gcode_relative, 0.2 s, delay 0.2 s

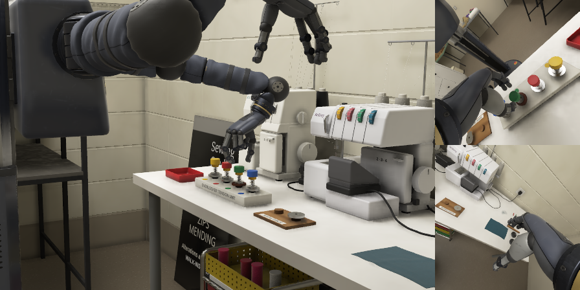R 380 -363 1138, 0 0 -100, 100 0 0, 96, tips 15 -12 123, 21 106 124, 4 106 125, -13 107 122, -28 104 102. L 566 179 855, 0 0 -100, 100 -7 0, 36, tips 14 -21 125, 24 -72 125, 7 -73 125, -10 -40 66, -21 -40 59. Base. Camera -169 -1252 1134, 42 90 -15, 91 -42 1

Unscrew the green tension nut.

T2 G91 G1 X0.3 Y0.0 Z-10.0 A0.0 B0.0 C0.0 S36.5
